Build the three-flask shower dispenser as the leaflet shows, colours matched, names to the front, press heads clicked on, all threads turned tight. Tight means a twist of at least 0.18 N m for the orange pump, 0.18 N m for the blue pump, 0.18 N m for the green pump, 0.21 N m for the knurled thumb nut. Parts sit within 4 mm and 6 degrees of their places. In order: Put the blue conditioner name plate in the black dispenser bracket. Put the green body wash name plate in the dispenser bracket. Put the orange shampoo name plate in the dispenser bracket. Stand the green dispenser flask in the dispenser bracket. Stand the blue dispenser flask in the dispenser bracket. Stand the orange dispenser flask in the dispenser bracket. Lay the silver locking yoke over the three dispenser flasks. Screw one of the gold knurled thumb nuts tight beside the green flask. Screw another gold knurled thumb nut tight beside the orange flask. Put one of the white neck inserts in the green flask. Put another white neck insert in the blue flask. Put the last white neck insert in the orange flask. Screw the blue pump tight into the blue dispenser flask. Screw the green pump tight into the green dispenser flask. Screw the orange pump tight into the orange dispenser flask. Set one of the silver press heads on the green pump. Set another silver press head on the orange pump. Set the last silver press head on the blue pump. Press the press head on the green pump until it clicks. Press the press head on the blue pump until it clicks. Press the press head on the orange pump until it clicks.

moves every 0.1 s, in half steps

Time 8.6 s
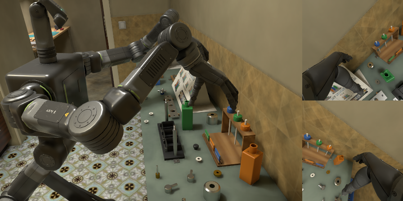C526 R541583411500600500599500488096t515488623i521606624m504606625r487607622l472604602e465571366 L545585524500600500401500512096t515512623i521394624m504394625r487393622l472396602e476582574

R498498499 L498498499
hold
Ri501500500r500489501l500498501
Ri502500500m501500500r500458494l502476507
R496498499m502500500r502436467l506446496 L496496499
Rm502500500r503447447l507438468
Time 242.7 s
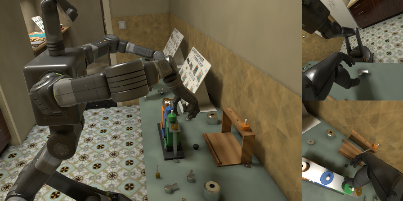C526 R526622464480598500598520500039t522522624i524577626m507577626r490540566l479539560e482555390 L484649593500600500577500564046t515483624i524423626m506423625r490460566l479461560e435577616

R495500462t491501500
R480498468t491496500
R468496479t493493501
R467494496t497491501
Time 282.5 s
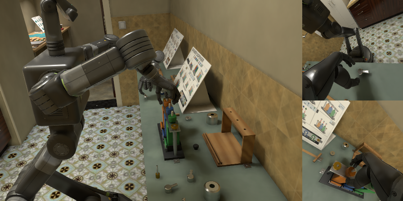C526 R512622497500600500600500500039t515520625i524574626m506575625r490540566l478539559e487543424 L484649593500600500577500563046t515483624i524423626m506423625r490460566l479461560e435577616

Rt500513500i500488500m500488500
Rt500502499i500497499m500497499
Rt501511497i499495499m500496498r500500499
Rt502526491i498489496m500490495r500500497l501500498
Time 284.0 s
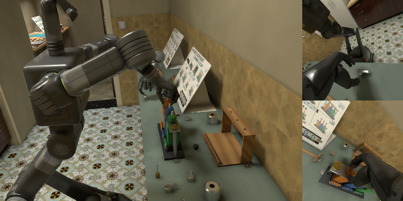C526 R512622497500600500600500500024t515528624i524567625m507568625r490541557l478541552e487543424 L484649593500600500577500563046t515483624i524423626m506423625r490460566l479461560e435577616

R498496496500516500500t505534486r500501499l500501499
R498496496500532500500
R498496499500540500500
R498496499498540499500r499501499
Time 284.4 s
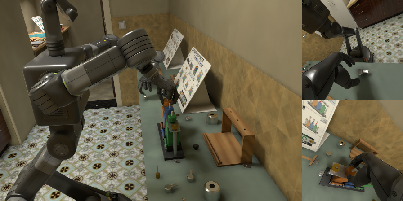C526 R512622497500600500599500485024t515528624i524567625m507568625r490542557l478542551e488543429 L484649593500600500577500563046t515483624i524423626m506423625r490460566l479461560e435577616

R498496499498540499500
R498496499500540500500
R498496496500540500500
R498496496500538500500t509534485
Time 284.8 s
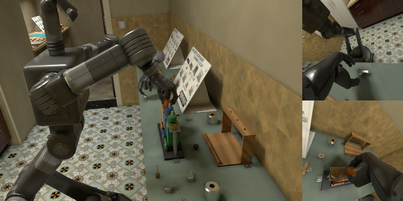C526 R512622498500600500588500453024t511528624i524566625m507568625r489542556l478542551e488544436 L484649593500600500577500564046t515483624i524423626m506423625r490460566l479461560e435577616

R498496496500540500500
R498496496500538500500
R498496496500530500500t512534485m498482493r500501500e505520519
R497496495500520500500e508524509
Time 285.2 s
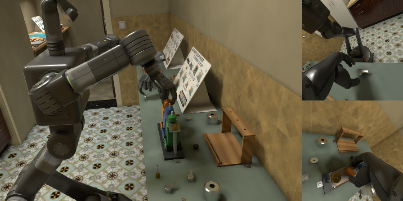C526 R512622498500600500575500434023t509529623i524565625m508568625r489542556l478542551e488547441 L484649593500600500577500563046t515483624i524423626m506423625r490460566l479461560e435577616

R497498497500494500500t515534485e497494503
hold
Rt516534485
hold
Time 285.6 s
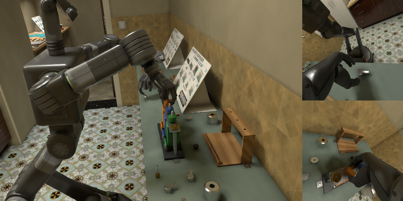C526 R512622498500600500576499435023t511529624i525566625m506568625r490543556l478542551e488546441 L484649593500600500577500564046t515483624i524423626m506423625r490460566l479461560e435577616

hold
R498496496t511523492i497489497m500488496
Rt502506499i499497499m500497499
Rt500499500i500501500m500501500
Rt500499500i500501500m500501500
